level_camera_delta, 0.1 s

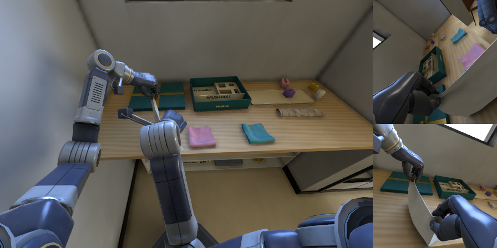R -78 393 326, -29 92 27, 38 -15 91, 0, tips 16 46 121, 21 57 126, 4 54 124, -12 51 122, -28 53 110. L -151 392 522, 8 97 23, -94 15 -31, 0, tips 16 -43 123, 21 -55 126, 4 -53 125, -12 -48 121, -27 -50 109. Base. Camera 1414, 0 74 67, 100 0 0

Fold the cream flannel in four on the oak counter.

R523473510505500496500t501512495i500487495m500498499l500500500 L524473511502500494501t500494498i500506498m501503499r500500500l500500500 B500500500
